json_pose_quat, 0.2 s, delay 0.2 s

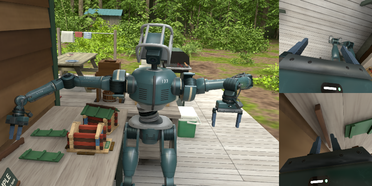R 279 -777 71, 40 -7 -92, 16 99 -1, 32. L 362 357 238, 0 0 -100, 0 -100 0, 110. Base. Camera 1485 -73 722, -96 -1 -29, -2 100 4
{"right": {"position": [0.279, -0.777, 0.071], "rotation": [0.205, 0.075, 0.976, -0.020], "gripper": 0.032}, "left": {"position": [0.362, 0.357, 0.238], "rotation": [0.002, 1.000, 0.000, 0.001], "gripper": 0.110}, "base": [0.000, 0.000, 0.000]}

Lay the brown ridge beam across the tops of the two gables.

{"right": {"position": [0.283, -0.777, 0.060]}}
